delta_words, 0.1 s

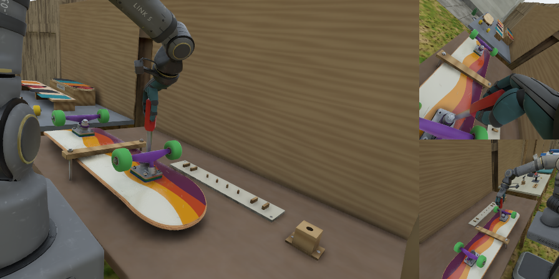R -141 143 653, 0 100 -1, -50 1 87, 23, tips 13 21 104, 18 56 105, 3 57 105. Base. Camera 377, 4 28 96, 99 -14 0

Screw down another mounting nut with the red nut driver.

R up 2 away 1 tipaway 1 cw 31 close 15t502515496i500490497m500494498 B500500500
